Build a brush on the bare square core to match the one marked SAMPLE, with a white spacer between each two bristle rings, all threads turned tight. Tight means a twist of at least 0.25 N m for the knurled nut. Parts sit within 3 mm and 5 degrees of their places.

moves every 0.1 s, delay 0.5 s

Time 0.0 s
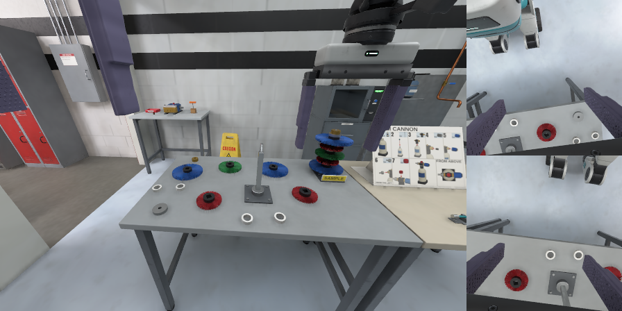C525 R554531324499600500401499510128e585484259 L457507293500600500400500510128e409476247

hold
B504500499
B514500496
B528500492
B542500488
B552499484
B558499482
B561499482
B560499482
B556499483
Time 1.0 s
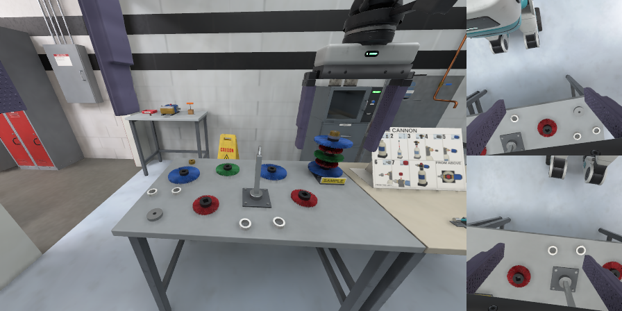C525 R554531324500600501401499510128e585484257 L457507293500600501400500510128e409476245

B548499486
B538499489
B525500492
B511500496
hold
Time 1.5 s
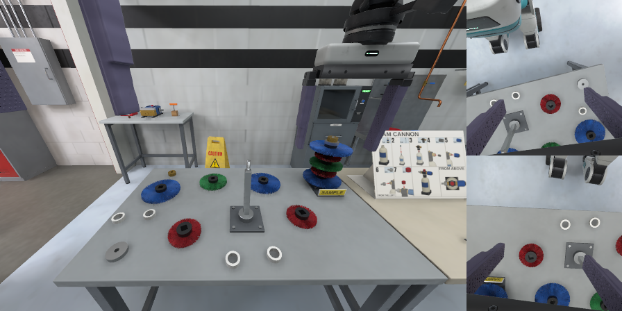C525 R554531324499600500401499510128e584484256 L457507293500600500400500510128e409476243

hold
hold
hold
hold
hold
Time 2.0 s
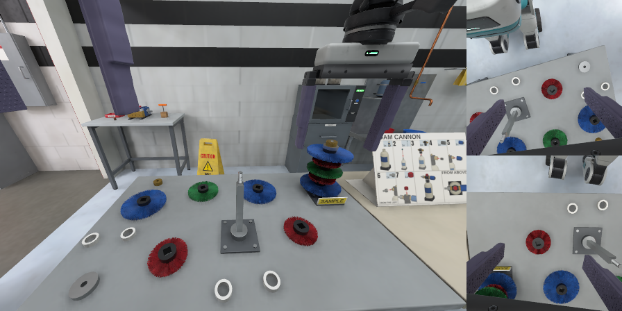C525 R554531324499600500401499510128e585484258 L457507293500600500400500510128e409476247

R503500493500503501500 L501503505500497499460e498503507
R506500485499506502500e517501491 L502508511499494498460e495507515
R511500474498510504500e528503485 L504513519498490496460e493511522
R515501466497514505500 L506518527497486494500e494512524
R516503462497516505500 L507521531497484493469e494514525
